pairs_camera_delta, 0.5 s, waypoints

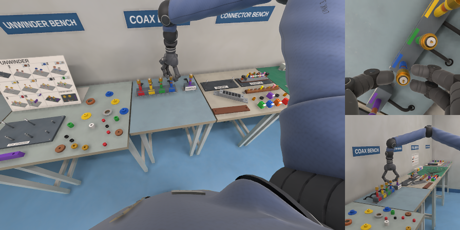R -9 -254 805, 1 64 77, -63 -59 50, 27, tips 0 -26 158, 15 24 160, -15 24 161. Base. Camera 561, 0 -64 -77

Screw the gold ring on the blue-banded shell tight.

position x=+1 y=-1 z=+1 rotation rx=-0.3 ry=-37.2 rz=-44.2 grip=+1 thumb thumb_x=+0 thumb_y=+0 thumb_z=+0 index index_x=+0 index_y=-1 index_z=+0 middle middle_x=+0 middle_y=+0 middle_z=+0 | base forward=+0 left=+0 turn_left=+0.0
